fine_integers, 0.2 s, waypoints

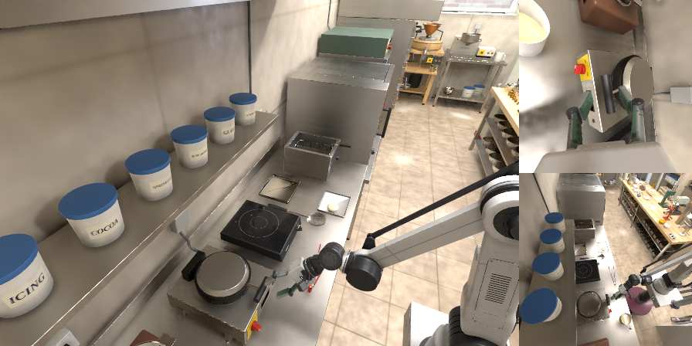R 615 49 1082, 65 33 -69, 72 0 69, 51. Camera 407 601 1976, 36 -75 -56, -90 -43 0
61510,4905,108204,17337,19874,10539,5105

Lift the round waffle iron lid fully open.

62230,5263,107404,17357,19873,10535,4705
